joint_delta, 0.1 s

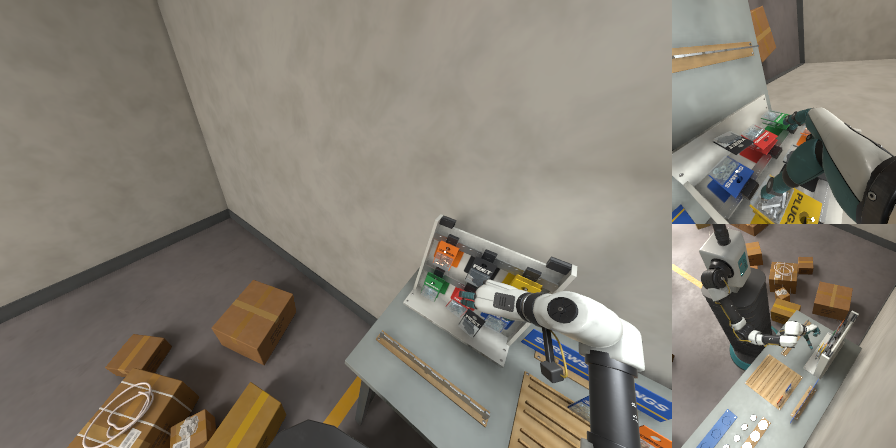R joints 25 19 93 -134 80 82, 558 -175 217, 64 -18 -75, 7 98 -18, 96, tips 15 -12 123, 24 105 124, 7 106 126, -10 40 70, -21 38 62. Torso joints 439. Base. Camera 71 34 751, 72 35 -60, 43 -90 0

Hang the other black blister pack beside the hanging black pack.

R496499501497494499500t500506500i500492500m500494499r500500496l500501497 B500500500
